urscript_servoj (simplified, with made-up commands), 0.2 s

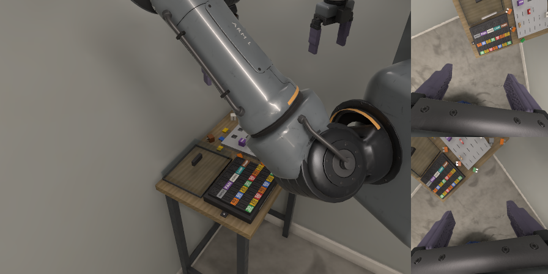R joints 140 27 -124 104 -73 40 -20, 470 -171 545, 0 0 -100, 0 -100 0, 94. L joints 142 26 -127 104 -70 41 -20, 470 170 546, 0 0 -100, 0 -100 0, 94. Torso joints 727. Base. Camera -190 503 948, 72 -28 -64, -42 -91 -7
right: servoj([2.4445, 0.4741, -2.1645, 1.8106, -1.2669, 0.7031, -0.3572])
right: rq_move(0)
left: servoj([2.4764, 0.4585, -2.2089, 1.8208, -1.2157, 0.7236, -0.3441])
left: rq_move(0)
set_torso([0.727])
set_base([0.000, 0.000, 0.0000])

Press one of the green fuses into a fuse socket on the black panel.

right: servoj([2.4535, 0.4709, -2.1630, 1.8047, -1.2744, 0.7143, -0.3630])
left: servoj([2.4845, 0.4569, -2.2080, 1.8151, -1.2217, 0.7336, -0.3503])
set_torso([0.703])
set_base([0.000, 0.000, -0.0003])
